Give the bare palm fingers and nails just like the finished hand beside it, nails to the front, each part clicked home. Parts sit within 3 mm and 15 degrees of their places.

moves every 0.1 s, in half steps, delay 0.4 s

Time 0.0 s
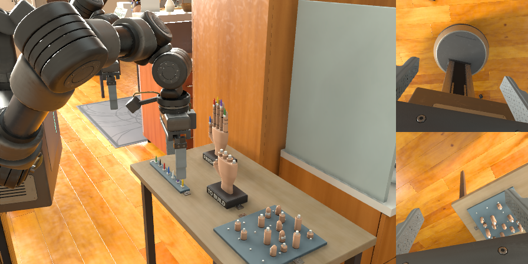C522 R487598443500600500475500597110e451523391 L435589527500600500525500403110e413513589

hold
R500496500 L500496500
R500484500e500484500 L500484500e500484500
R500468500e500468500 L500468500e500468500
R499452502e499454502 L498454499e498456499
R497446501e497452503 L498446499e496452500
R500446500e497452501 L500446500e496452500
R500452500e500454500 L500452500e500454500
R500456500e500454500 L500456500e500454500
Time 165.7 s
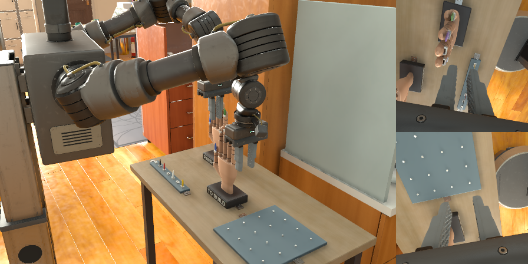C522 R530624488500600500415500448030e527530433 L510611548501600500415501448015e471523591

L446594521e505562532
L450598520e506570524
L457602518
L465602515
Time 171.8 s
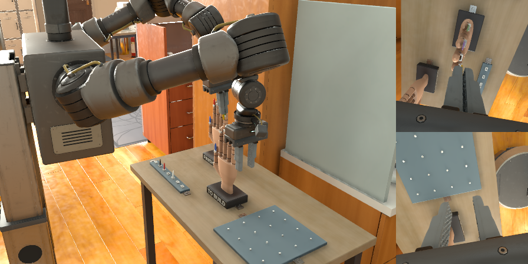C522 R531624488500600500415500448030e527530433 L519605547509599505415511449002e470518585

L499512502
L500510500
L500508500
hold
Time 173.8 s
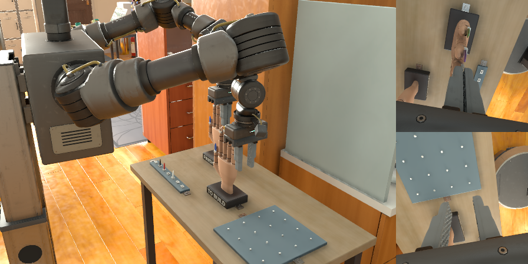C522 R530624488500600500415500448030e527530433 L520616548500600500414500449001e474527585

hold
hold
L499500502
L499498502500500500514
hold
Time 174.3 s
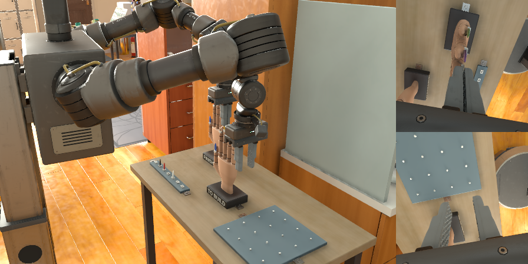C522 R531624488500600500415500448030e527530433 L520616548500600500414500449001e474527585

hold
hold
L497498501
L488484509
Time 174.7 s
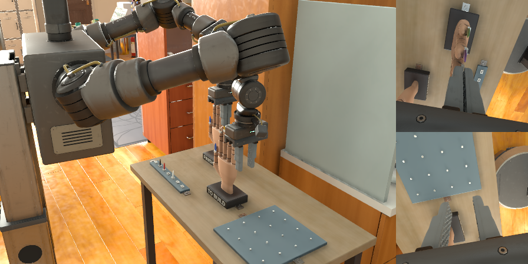C522 R531624488500600500415500448030e527530433 L520616548500600500414500449001e474527585

L474474520
L450488539e476476561
L427514554
L418536562
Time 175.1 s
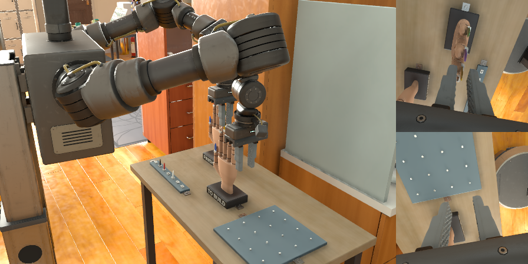C522 R531624488500600500415500448030e527530433 L520615548500600500414500449015e474527585

L421548561
L426554556
L427558554
L428562552e477532564
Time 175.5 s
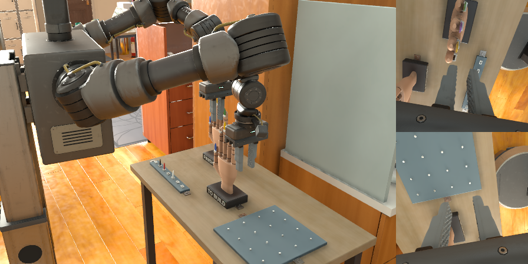C522 R531624488500600500415500448030e527530433 L511614555500600500414500449015e470523596

L427564554
L430566553
L432568552500498500500
L433572550
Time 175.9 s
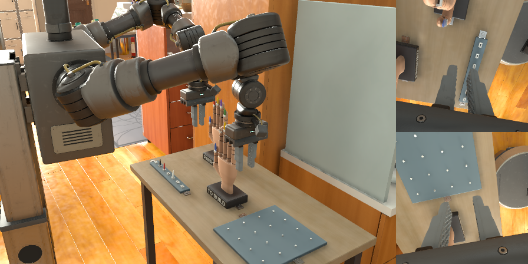C522 R531624489500600500415500448030e527530433 L496624567500600500414500449015e465529613

L436572547
L436576547e472558547
L441578545
L452574538
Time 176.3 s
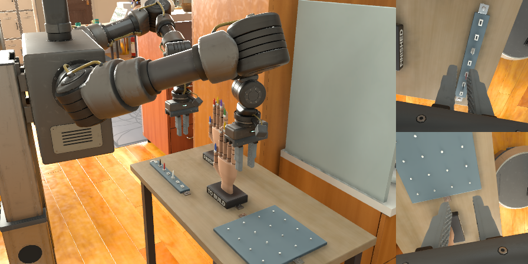C522 R531624489500600500415500448030e527530433 L481638577500600500414500449015e460538626

L462570529
L477554517
L488540509
L497520501
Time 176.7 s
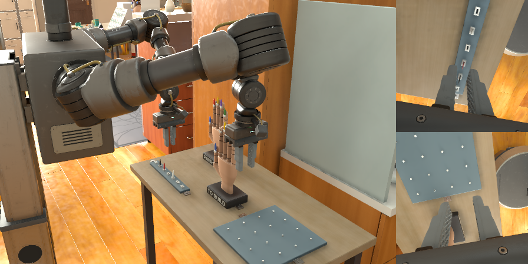C522 R531624489500600500415500448030e527530433 L469653587500600500415500448015e454550635

L500506500
hold
L500500500
hold
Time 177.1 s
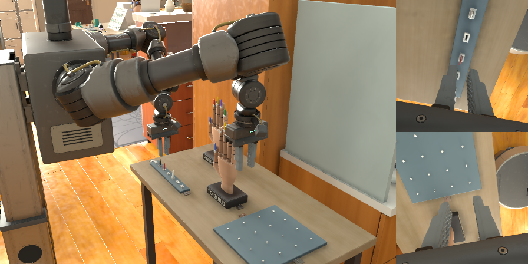C522 R531624489500600500415500448030e527530433 L463665591500600500415500448015e451560640

L500514500
L500540500e492550505
L500554500
L499546502
L502528501
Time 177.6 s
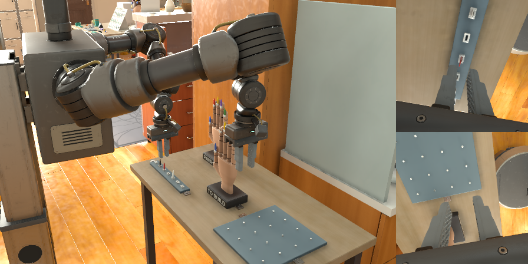C522 R531624489500600500415500448030e527530433 L463666591500600500415500448015e451561640

L498512499
hold
hold
L500500500500500500497
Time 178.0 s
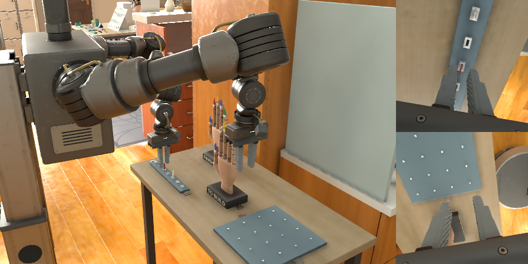C522 R531624489500600500415500448030e527530433 L464674591500600500414500448015e450570640

hold
hold
hold
L500498500500500500497
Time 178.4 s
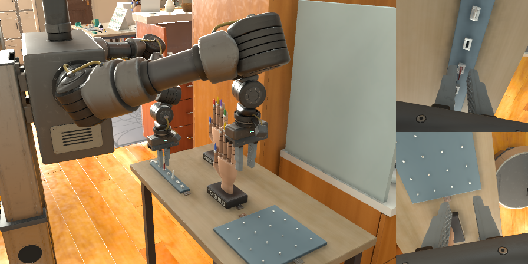C522 R531624488500600500415500448030e527530433 L463676591500600500414500448015e449572640

hold
L500500500500500500497
hold
hold
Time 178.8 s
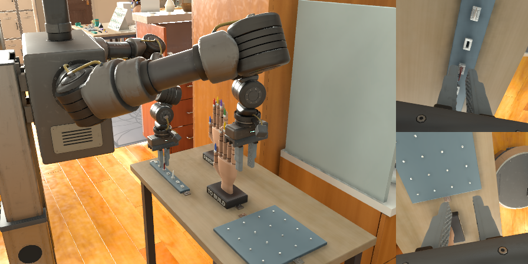C522 R531624488500600500415500448030e527530433 L463676591500600500415500448008e450572640

hold
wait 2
L500472500
L503444497
L520416486501500498500
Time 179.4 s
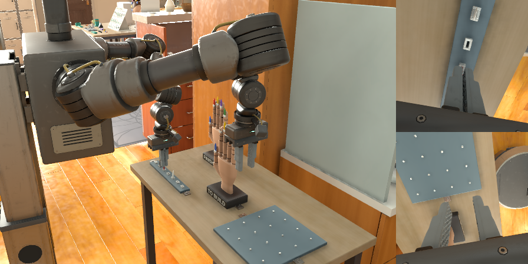C522 R531624488500600500415500448030e527530433 L464676591500600500415500448002e450571640

L536406472
L550402461503500499500e540416459
L557406455503500497500e541416451
L559412453e536422449
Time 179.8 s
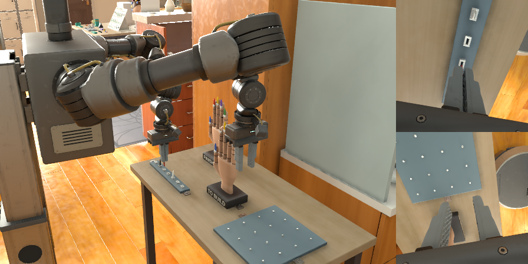C522 R531624489500600500415500448030e527530433 L464669591500600500414500448002e450567640

L559414453501500496500
L563412455501500496500
L562416452
L565418451503500497500
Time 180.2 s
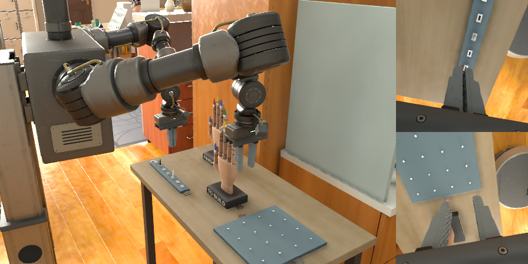C522 R531624488500600500415500448030e528529433 L474649583502600502415503448002e456551633

L568416448
L568418448501500496500e517442436
L568420448501500496500e514442433
L568422446e509434422
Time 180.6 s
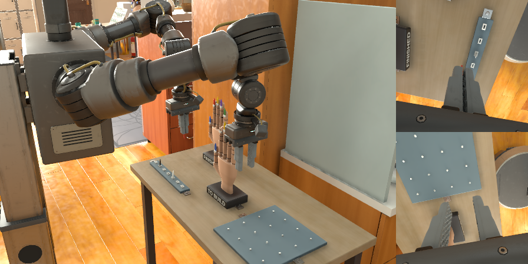C522 R531624489500600500415500448030e527530433 L487632574504600502415505448002e461538623

L568424446501502496500e505434415
L565436449e505452421
L559452455501500496500
L541480470
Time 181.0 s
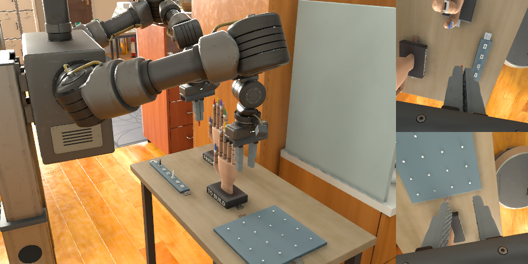C522 R531624489500600500415500448030e527530433 L501615563506600504415508448002e465526610

L523504485
L510512497501500498500
hold
hold
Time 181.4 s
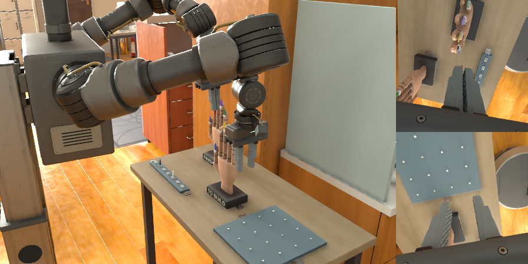C522 R531624488500600500415500448030e527530433 L513603553508600505415510449002e467516594

hold
hold
L503534503500500500497
L507562505
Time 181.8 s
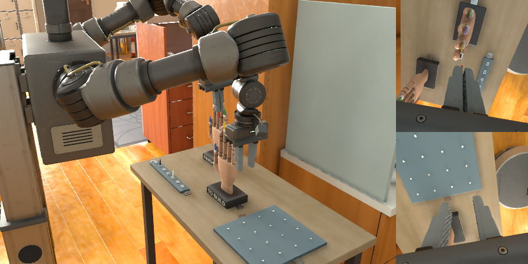C522 R531624489500600500415500448030e527530433 L515605552509599505415510449002e468517591

L507562505
L507538505500500500507
L503522503
L500512500500500500507
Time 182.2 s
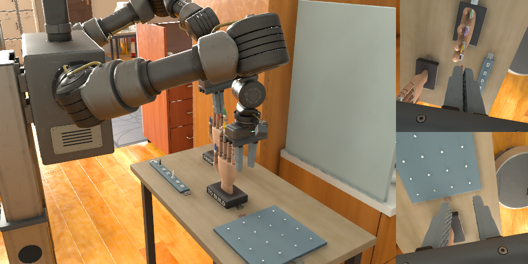C522 R530624488500600500415500448030e527530433 L515609552509599506415511449002e469518591

L500508500
L499508502
hold
L500502500
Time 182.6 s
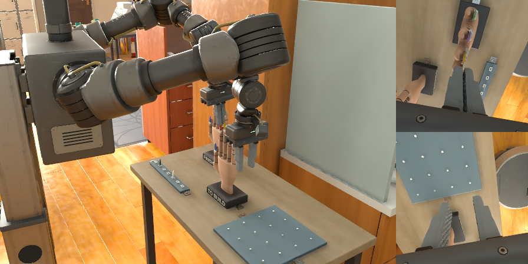C522 R531624489500600500415500448030e527530433 L517617553509599506415510449002e472525592

hold
hold
hold
hold
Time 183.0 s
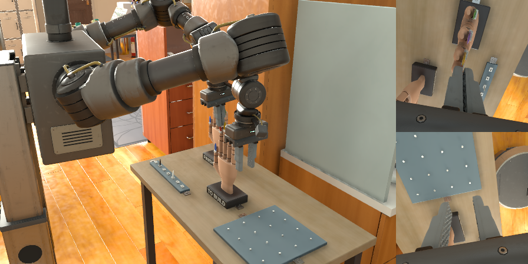C522 R531624489500600500415500448030e527530433 L517618553509599505415510449002e472526592

hold
L502500501495500509490
L502500501489500517500
L502502501490500516500
L501504503
L499508502
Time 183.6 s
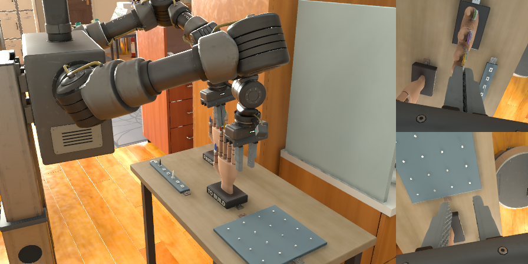C522 R531624489500600500415500448030e527530433 L517618553509599505415510449002e472526592

L500508500
L498510499
L500514500
hold
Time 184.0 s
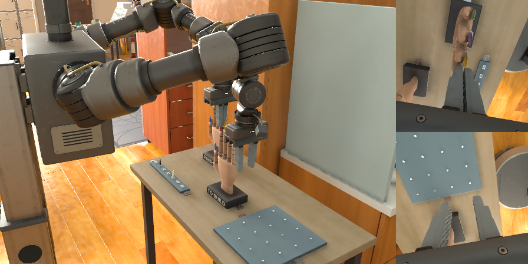C522 R531624489500600500415500448030e527530433 L517618553500600500414500449001e473528592

hold
L499508502
L499504502
hold
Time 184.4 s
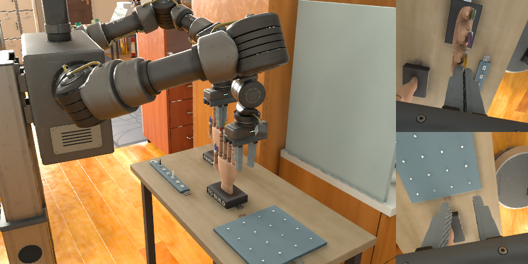C522 R530624488500600500415500448030e527530433 L517619553500600500414500449001e473529592

L500502500
hold
hold
hold
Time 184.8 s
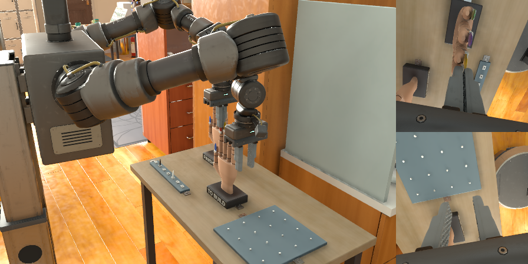C522 R531624488500600500415500448030e527530433 L517619553500600500414500449001e473529592

L500500500500500500514
hold
hold
hold
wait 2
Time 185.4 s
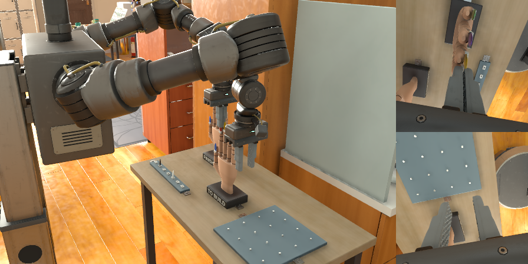C522 R531624488500600500415500448030e527530433 L517619553500600500414500449001e473529592

L497498503
L480490514e489484519
L458484527e478474543
L431486543
L412492555
L403500561
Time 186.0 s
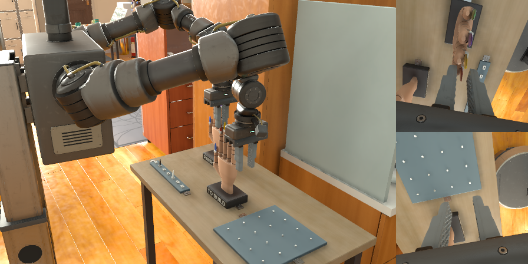C522 R531624488500600500415500448030e527530433 L517619553500600500414500449015e473529592

L403506563
L402512560e449496582
L404514559e447498575
L413518553e453504566
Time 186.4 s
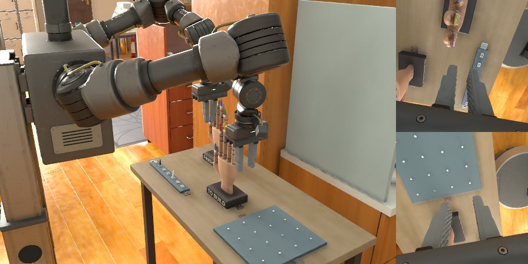C522 R531624488500600500415500448030e527530433 L505616561500600500414500449015e467524605

L428522546499498502500
L453526530
L475526516
L492516504
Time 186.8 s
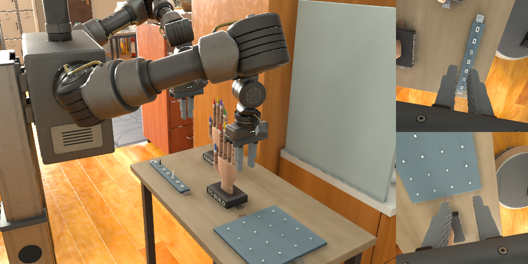C522 R531624489500600500415500448030e527530433 L485618573501600500414501449015e457524621

L498506499
hold
hold
hold
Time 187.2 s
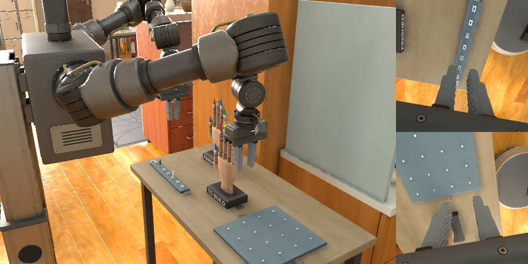C522 R530624489500600500415500448030e527530433 L475623580500600500415500448015e452527630

hold
hold
hold
hold
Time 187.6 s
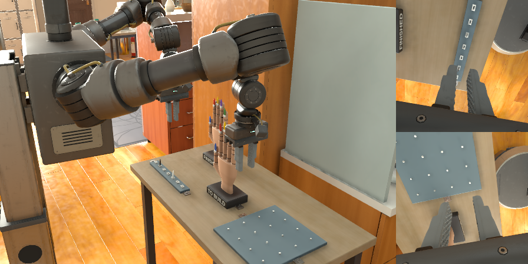C522 R531624488500600500415500448030e527530433 L474624580500600500415500448015e452527630

hold
hold
hold
hold
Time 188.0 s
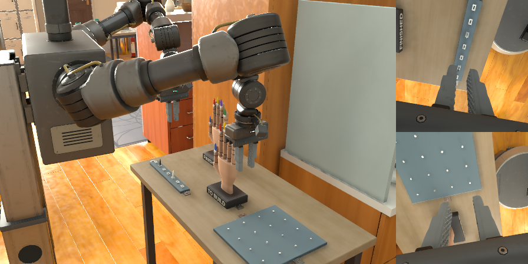C522 R531624488500600500415500448030e527530433 L475624580500600500415500448015e452527630

hold
hold
hold
hold
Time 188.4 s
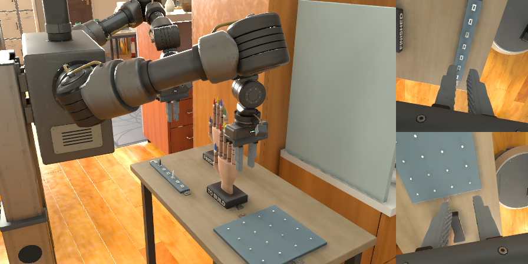C522 R531624489500600500415500448030e527530433 L474624580500600500415500448015e452527630

hold
hold
hold
hold
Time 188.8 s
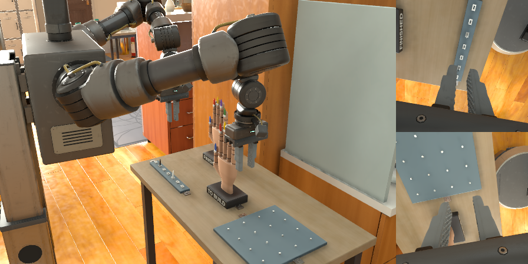C522 R531624489500600500415500448030e527530433 L475624580500600500415500448015e452527630

done
